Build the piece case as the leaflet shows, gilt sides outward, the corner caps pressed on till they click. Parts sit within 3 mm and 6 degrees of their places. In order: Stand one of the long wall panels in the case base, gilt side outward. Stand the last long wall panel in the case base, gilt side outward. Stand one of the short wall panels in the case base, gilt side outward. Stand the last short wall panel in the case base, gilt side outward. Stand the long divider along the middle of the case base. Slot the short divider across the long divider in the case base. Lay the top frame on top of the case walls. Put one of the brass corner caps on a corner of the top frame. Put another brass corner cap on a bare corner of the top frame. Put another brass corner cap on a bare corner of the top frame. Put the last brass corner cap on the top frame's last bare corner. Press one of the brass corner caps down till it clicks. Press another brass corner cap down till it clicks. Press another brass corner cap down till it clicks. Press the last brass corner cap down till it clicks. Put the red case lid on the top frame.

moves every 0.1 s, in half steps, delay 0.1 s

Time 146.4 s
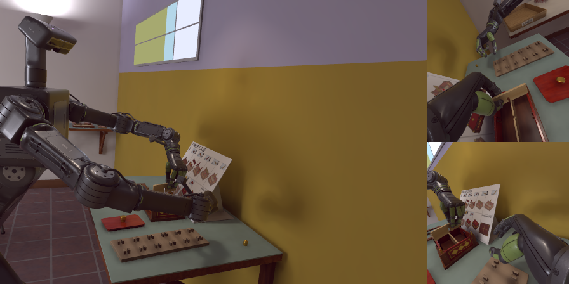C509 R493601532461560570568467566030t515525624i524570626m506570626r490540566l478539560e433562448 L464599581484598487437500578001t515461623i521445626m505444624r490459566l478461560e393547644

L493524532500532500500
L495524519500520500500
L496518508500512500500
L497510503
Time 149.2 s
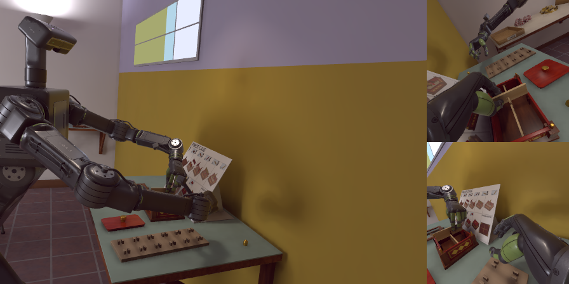C509 R493601533461560570568467566030t515525624i524570626m506570626r490540566l478539560e433562448 L462607589480594473456516588001t515461623i521445626m505444624r490459566l478461560e392556641

L497504500
L497506500e505500496
L500506500e506500495
L503504500e508498494
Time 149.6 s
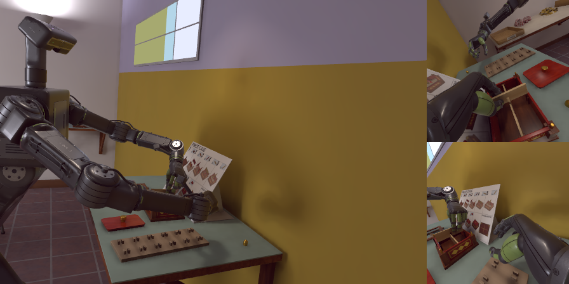C509 R493601533461560570568467566030t515525624i524570626m506570626r490540566l478539560e433562448 L462609589478594473456515588001t515461623i521445626m505444624r490459566l478461560e393557640

L500504500500500497500
L497504500502500496500
L493502498503500495500
L492500496504500492500
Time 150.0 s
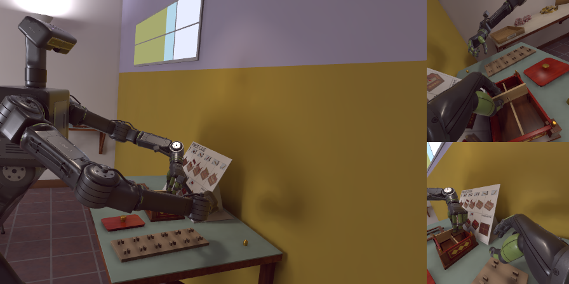C509 R493601532461560570568467566030t515525624i524570626m506570626r490540566l478539560e433562448 L463610589480594473456516588001t515461623i521445626m505444624r490459566l478461560e393556640

L494502499502500493500
L497504500
L499504498
L499506498
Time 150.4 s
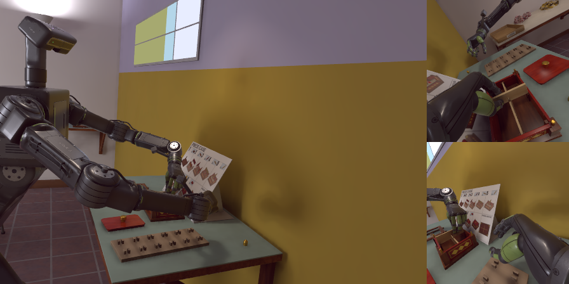C509 R493601533461560570568467566030t515525624i524570626m506570626r490540566l478539560e433562448 L462611589484595475457516589001t515460623i521445626m505444624r490459566l478461560e391557641

L497506500
L497506500
hold
hold
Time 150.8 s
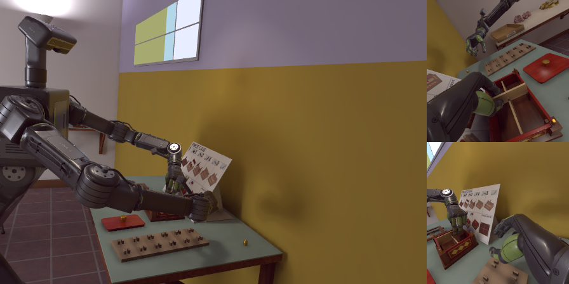C509 R493601532461560570568467566030t515525624i524570626m506570626r490540566l478539560e433562448 L463613589484595475457516589001t515460623i521445626m505444624r490459566l478461560e391558641

hold
L497502500
L497508500
L499514498
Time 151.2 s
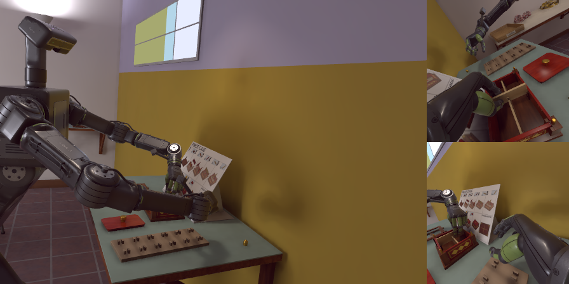C509 R493601532461560570568467566030t515525624i524570626m506570626r490540566l478539560e433562448 L462614589484595475457516589001t515460623i521445626m505444624r490459566l478461560e391558641

L499520498
L496522498
L496522498
L499516498502500499500
